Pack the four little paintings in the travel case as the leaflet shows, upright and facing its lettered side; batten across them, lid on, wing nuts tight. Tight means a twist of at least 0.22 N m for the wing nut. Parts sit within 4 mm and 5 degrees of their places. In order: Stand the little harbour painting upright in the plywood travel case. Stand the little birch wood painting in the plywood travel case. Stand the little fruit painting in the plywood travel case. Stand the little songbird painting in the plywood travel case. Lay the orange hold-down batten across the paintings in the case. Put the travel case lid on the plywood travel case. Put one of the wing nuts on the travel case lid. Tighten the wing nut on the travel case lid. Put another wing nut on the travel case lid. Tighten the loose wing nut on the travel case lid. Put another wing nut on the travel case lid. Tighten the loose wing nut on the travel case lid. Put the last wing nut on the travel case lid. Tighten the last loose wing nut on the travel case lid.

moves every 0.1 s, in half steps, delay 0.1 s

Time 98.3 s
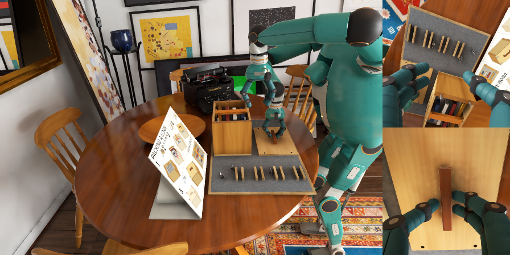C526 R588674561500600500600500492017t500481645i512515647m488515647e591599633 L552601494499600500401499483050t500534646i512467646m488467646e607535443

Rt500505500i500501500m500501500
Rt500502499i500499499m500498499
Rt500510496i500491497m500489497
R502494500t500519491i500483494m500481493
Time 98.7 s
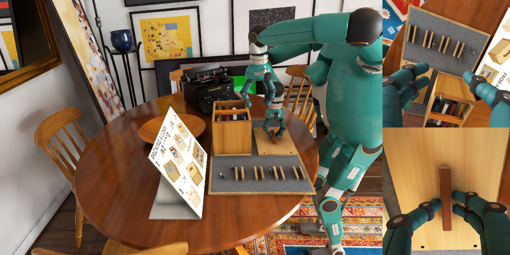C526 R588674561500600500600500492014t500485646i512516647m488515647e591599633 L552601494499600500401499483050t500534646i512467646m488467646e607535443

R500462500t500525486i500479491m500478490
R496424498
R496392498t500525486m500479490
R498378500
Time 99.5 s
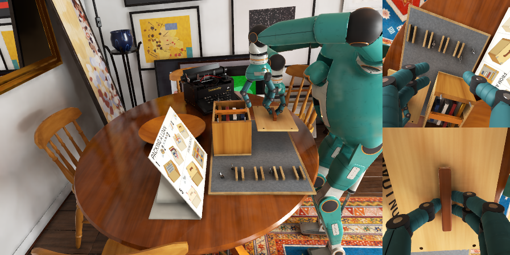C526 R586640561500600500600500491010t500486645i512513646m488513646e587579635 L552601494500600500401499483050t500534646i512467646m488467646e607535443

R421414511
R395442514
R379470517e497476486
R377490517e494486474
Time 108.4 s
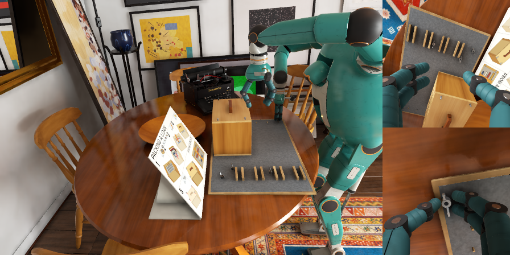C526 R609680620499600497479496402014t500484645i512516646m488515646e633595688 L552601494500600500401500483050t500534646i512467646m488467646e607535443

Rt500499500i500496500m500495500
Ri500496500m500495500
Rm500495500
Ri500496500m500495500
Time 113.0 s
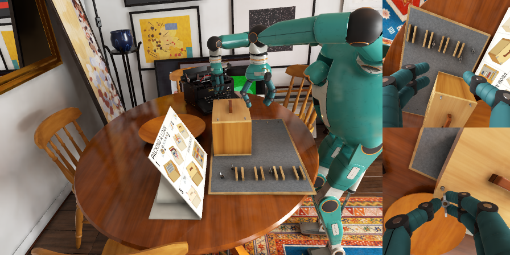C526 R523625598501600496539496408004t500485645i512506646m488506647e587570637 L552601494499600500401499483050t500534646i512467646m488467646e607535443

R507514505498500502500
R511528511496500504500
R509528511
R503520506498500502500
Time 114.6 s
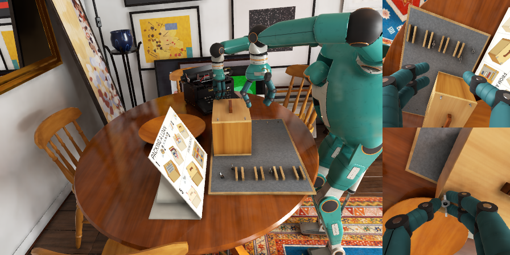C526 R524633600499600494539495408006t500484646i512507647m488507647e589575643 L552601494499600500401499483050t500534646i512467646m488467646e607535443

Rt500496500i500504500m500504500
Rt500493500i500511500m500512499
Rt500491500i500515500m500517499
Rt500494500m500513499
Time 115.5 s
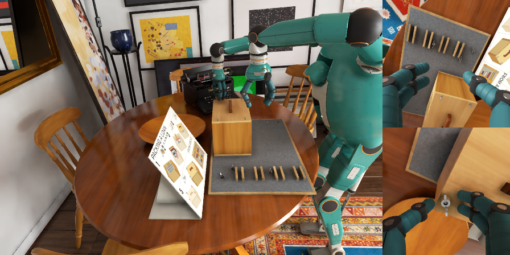C526 R524633600499600494539495408032t500474646i512524647m488524647e589575643 L552601494500600500401499483050t500534646i512467646m488467646e607535443

R518498494503500494500
R521496492504500496500
R521496490
R522498476500506500500
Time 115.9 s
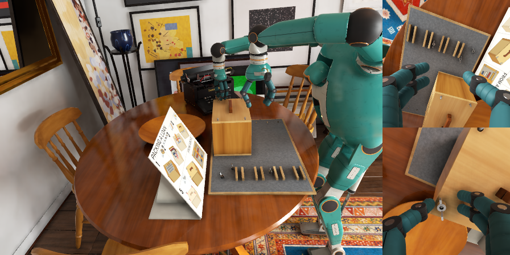C526 R527633599501600496539496408032t500474646i512524647m488524647e589574643 L552601494500600500401500483050t500534646i512467646m488467646e607535443

R520500460500510500500
R504500453500510500500
R484500457500510500500t500504499
R467500471500512500500t500505499
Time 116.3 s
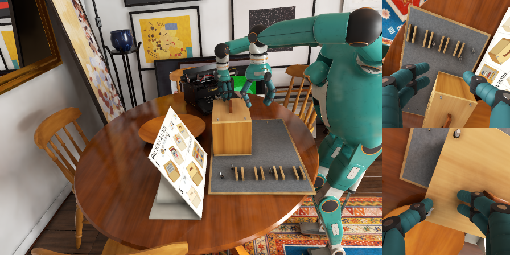C526 R531633593501600497534497406035t500471646i512524647m488524647e588575641 L552601494500600500401499483050t500534646i512467646m488467646e607535443

R457500486498512500500t500505499
R459502508498510500500
R464502527500510500500t500501500
R481502538500512500500t500499500
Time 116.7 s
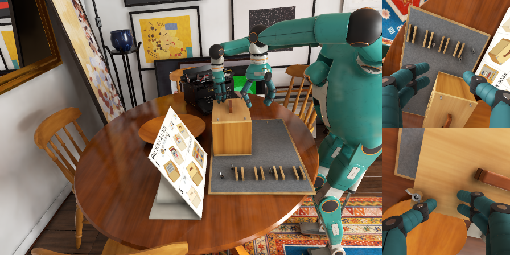C526 R523633589501600496526496403029t500478645i512524647m488524647e586574632 L552601493499600500401499483050t500534646i512467646m488467646e607535443

R500502542500512500500t500497501
R519502536500512502500t500495501
R532502525502512500500t500494502
R539502504500510500500t500494502e514496541
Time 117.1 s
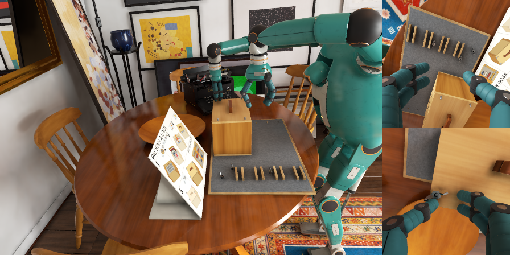C526 R522633597500600496517496402027t500479644i512524647m488524647e587575637 L552601493500600500401500483050t500534646i512467646m488467646e607535443

R539502484500510500500t500495501e511496527
R527500467500512498500
R510502459500512498500
R486498459500512500500t500503499
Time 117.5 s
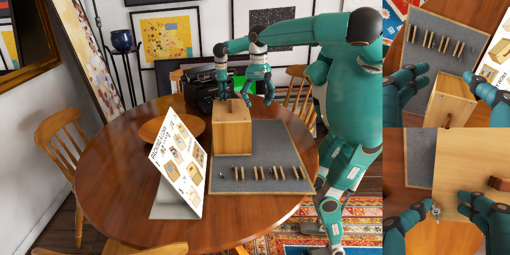C526 R529633595500600496509496400036t500471646i512524647m488524647e589575642 L552601494500600500401500483050t500534646i512467646m488467646e607535443

R471500467500512500500t500505499
R460500482498510500500t500506499
R454500500498510500500t500506499
R460500522500510500500t500505499
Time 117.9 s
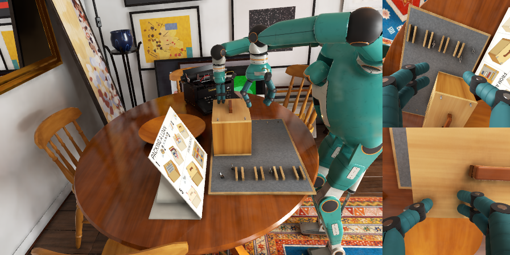C526 R524633589500600496500496400034t500472646i512524647m488524647e586575633 L552600494499600500401499483050t500534646i512467646m488467646e607535443

R473500537500512502500
R494500543500512502500
R514502541500510500500t500497501
R529502529500510500500
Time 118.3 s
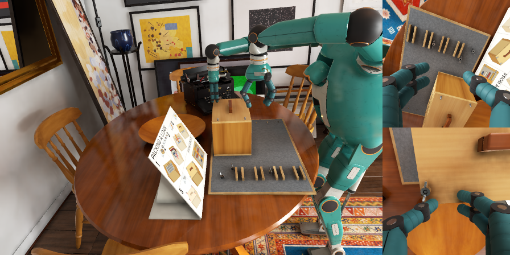C526 R519633594500600496492496400027t500480644i512524647m488524647e586574631 L552601493500600500401500483050t500534646i512467646m488467646e607535443

R538502515500512500500t500494502
R539502492500512500500t500493502
R534502473500512498500
R514500460500512498500t500497500e495494486
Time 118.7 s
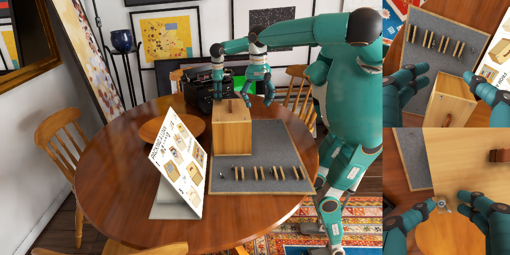C526 R525633598499600496483496401032t500475646i512524647m488524647e588575641 L552601494500600500401500483050t500534646i512467646m488467646e607535443

R496500456500510498500
R477500464500510500500t500502499
R464500475500512500500t500505499
R457500496500512500500t500507499
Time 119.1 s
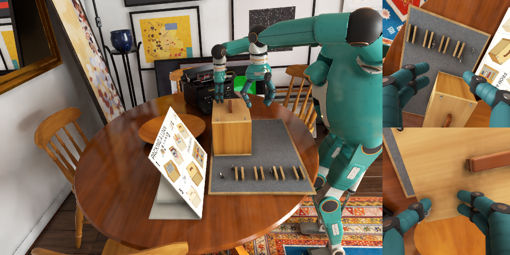C526 R525633590499600497475497403038t500469646i512524647m488524647e586575635 L552601494500600500401500483050t500534646i512467646m488467646e607535443

R457500516500510502500t500507499
R471500535500510502500t500505499
R486502543500512500500t500502500
R506502544500512500500
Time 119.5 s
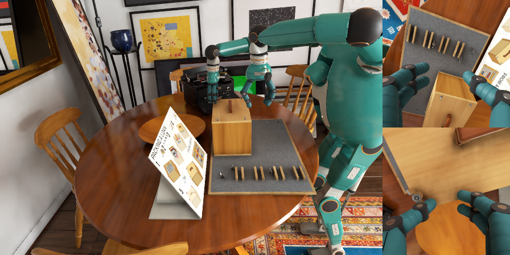C526 R517633591499600497467496406029t500478645i512524647m488524647e585574627 L552601493499600500401499483050t500534646i512467646m488467646e607535443

R523502536500512500500t500497501
R536502521500510500500t500495501
R540502502500510500500t500493502
R534502481500512500500t500493502
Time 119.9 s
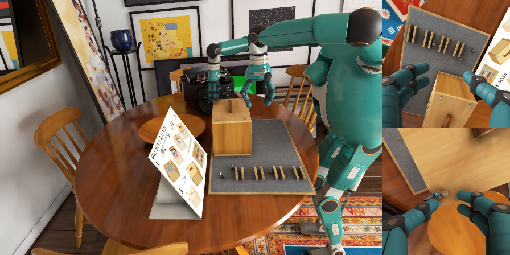C526 R520633598498600497459496409027t500480644i512524647m488524647e587575637 L552601494500600500401500483050t500534646i512467646m488467646e607535443

R523502464500512500500t500494501
R504500457500512498500
R484500461500512498500
R467500473498510500500t500503499
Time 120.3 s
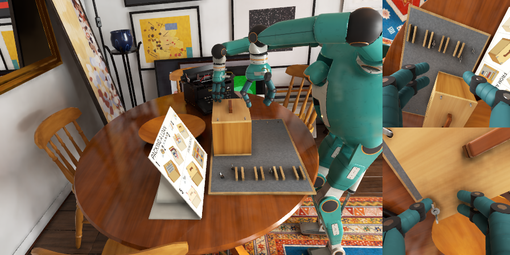C526 R525633593498600497451496413037t500470646i512524647m488524647e587576638 L552601494499600500401499483050t500534646i512467646m488467646e607535443

R459502488498510500500t500505499
R461502510500512500500t500507499
R467500529500512502500t500507499
R482500542500510502500t500505499
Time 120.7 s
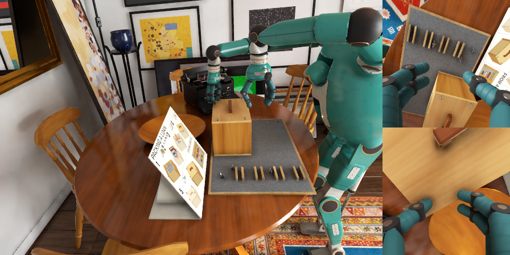C526 R518634590498600497444496417035t500472646i512524647m488524647e585575627 L552601493499600500401499483050t500534646i512467646m488467646e607535443

R498502546500510500500t500502500
R518502541500512500500e509498553
R532502525500510500500t500497501e514498563
R539502506502506500500t500495501
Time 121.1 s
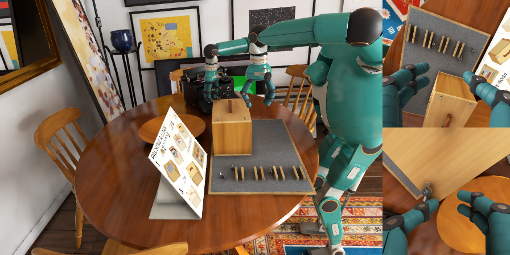C526 R517633598497600497437496422026t500481644i512524647m488524647e586575632 L552601494500600500401500483050t500534646i512467646m488467646e607535443

R537504492t500493502
R522504500504500496500t500493502
R505502516503500494500t500494501
R496500516504500496500t500497500
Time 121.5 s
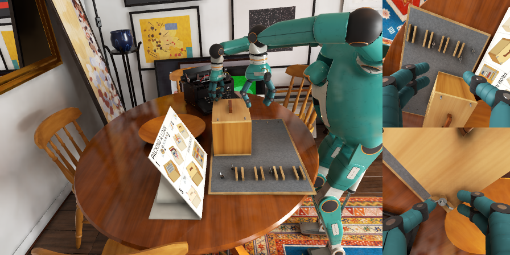C526 R523634599498600499435498424031t500475646i512524647m488524647e588575639 L552601494500600500401500483050t500534646i512467646m488467646e607535443

Rt500501500
hold
hold
R500498500500508500500t500505500i500496500m500496500
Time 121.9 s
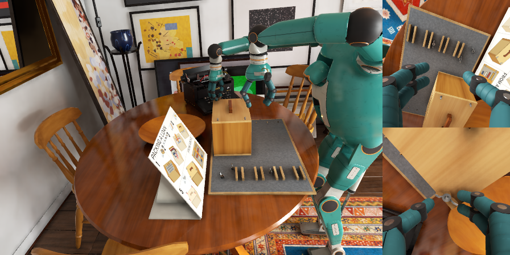C526 R522634601500600500435500424033t500474646i512524647m488524647e587575638 L552601494500600500401499483050t500534646i512467646m488467646e607535443

R500498502500514500500t500506500i500495500m500495500
R502500502502514500500t500506500i500495500m500495500
R502500502502510500500t500505500i500495500m500495500
R502500500500512500500t500505498i500497499m500497499
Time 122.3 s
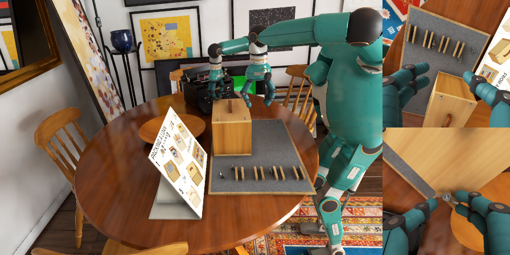C526 R522634602500600501429501429023t500480646i512520647m488520647e587574639 L552601494499600500401499483050t500534646i512467646m488467646e607535443

R502500500500520500500t500514495i500490497m500490497
R502502500500530500500t500504498i500497499m500497499
R502500500500538500500t500508497i500493498m500493498
R504500500500546500500t500493503i500502502m500503502
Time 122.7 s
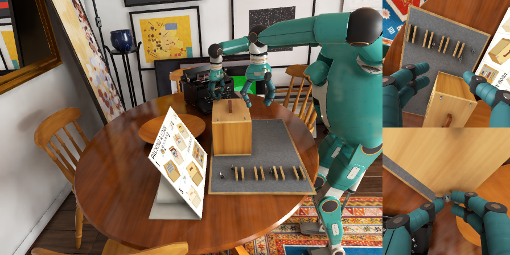C526 R523634601500600501420501440007t500490643i512514645m488513645e587575639 L552601494499600500401499483050t500534646i512467646m488467646e607535443

R504500502500550502500t500492503
R504500502500550502500t500490504i500503502
R502502502500550500500t500493502e500496504
R502502502500552500500
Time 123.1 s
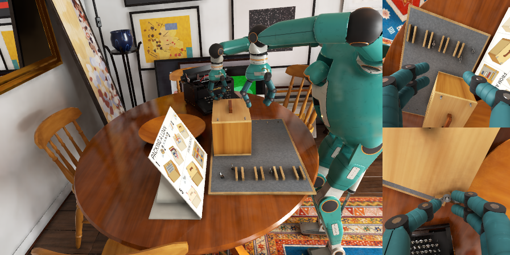C526 R524634601499600501404500472015t500483645i512516647m488515647e588575640 L552601494499600500401499483050t500534646i512467646m488467646e607535443

R500500502500552500500
R502500502498552500500
R502500502500550500500t500501500i500502500
R502500502500550500500
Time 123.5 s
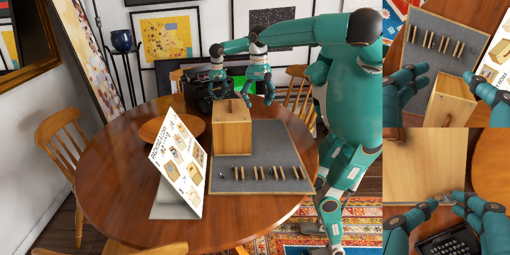C526 R524634601500600501400500510019t500479646i512516647m488516647e588575641 L552601493500600500401500483050t500534646i512467646m488467646e607535443

R502500502500552500500t500502500
R502500502500552500500t500503499
R500500502500552500500t500503499e500496502
R500500502500552502500t500503499
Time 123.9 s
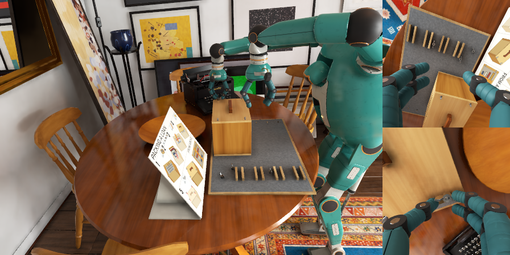C526 R525634601500600501411500545019t500480647i512516647m488516647e588576641 L552601493500600500401499483050t500534646i512467646m488467646e607535443

R500500502500552502500t500504499
R502500502500552500500
R502500502500550500500t500505498
R500500504500538500500t500505498
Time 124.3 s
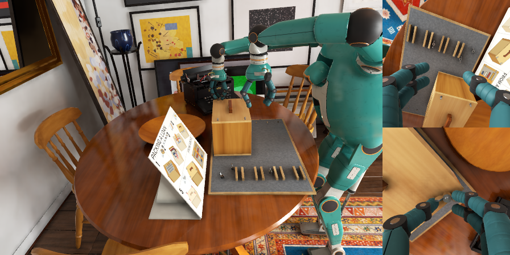C526 R525634601500600500434499575018t500480646i512516647m488516647e588576641 L552601493499600500401499483050t500534646i512467646m488467646e607535443

R500500504500526500500t500506498
R500500504502522500500t500506498
R501500506502520500500t500507498
R501500506500520500500
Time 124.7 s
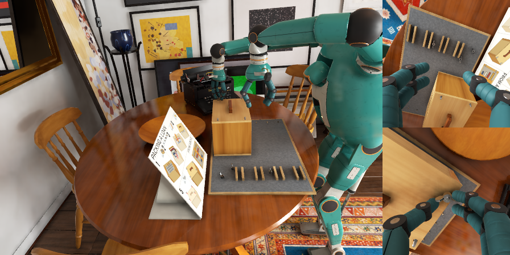C526 R525634600500600501451499587018t500481646i512517647m488516647e588576641 L552601493499600500401499483050t500534646i512467646m488467646e607535443

R501500506500520500500t500507497
R500500502500494500500t500508497
Ri500501500
Ri500499500
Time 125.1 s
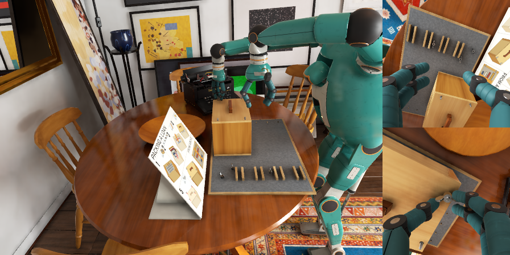C526 R525634600500600501457499590018t500482646i512517647m488516647e588577641 L552601493499600500401499483050t500534646i512467646m488467646e607535443

hold
hold
R500498504500488500500t500498498i500507500m500508500 L484522499500492500500t500492500i500507500m500507500
R500494504500474500500t500492499i500513500m500512500 L464548501500482498500t500488500i500512500m500511500
R498480504500466500500t500489499i500515499 L450578501500482496500t500489500i500512500m500512500
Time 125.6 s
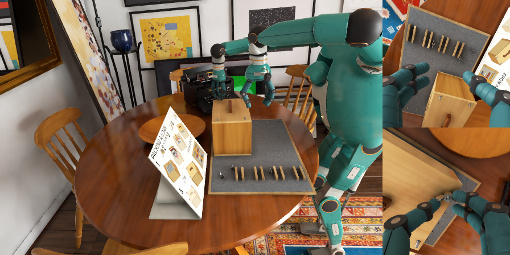C526 R525634600500600501451499587017t500483645i512518647m488517647e588577641 L551602493499600500402499481047t500533646i512468646m488468646e606536444

R500466502500460500500t500490501i500513499m500507500 L444598501500486498500t500496499i500503500m500502500
R504470502500446500500i500503500 L444610499502486500500t500489496i500508498m500508498
R506482503500430498500t500497501i500498500 L443612497502484500500t500497499i500502500m500501500e451550535
R511486511502422498500 L443610497500482500500t500490497i500508498m500508498
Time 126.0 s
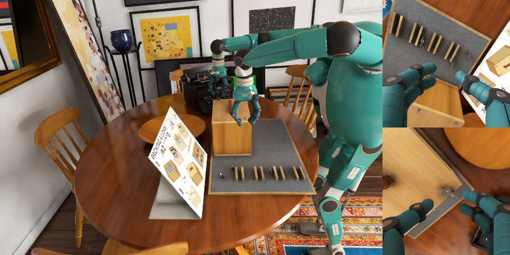C526 R526628601499600500427499568040t500472645i512532646m488528647e588574642 L539622494502600500405502469027t500521645i512478646m488477646e596544450

R518484518502422500500i500497500e511486527 L442608501500484500500t500504502i500499501m500500501
R524478524500422500500e515482537 L444610501500484500500t500497500i500503500m500503500
R531474527500422498500 L444610499500486502500t500506502i500497501m500498501
R537474535500422498500 L448610499500486502500
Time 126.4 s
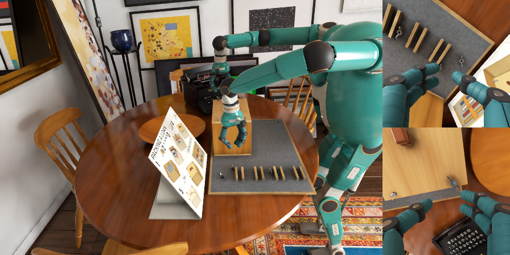C526 R529625604499600501402499517040t500471645i512529646m488528647e590571647 L527645494504600501410504458019t500518644i512482646m488482646e585558459

R540472538500422498500 L452600500500488500500t500504501m500498501
R542468540500422498500 L464578501500488500500
R544470540500422498500 L478556500500490502500
R540472536500422500500 L490528499
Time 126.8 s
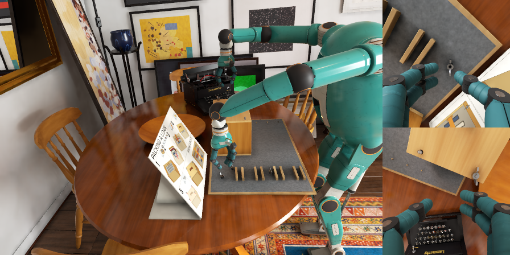C526 R538619612500600501408500460040t500471645i512528646m488528647e596569658 L517667493505600502414505449023t500521645i512481646m488480647e579576471

R533478531502420498500e527482536
R529478527502422498500 L498500500500500500500
R529478527500422498500
R531480529500422498500
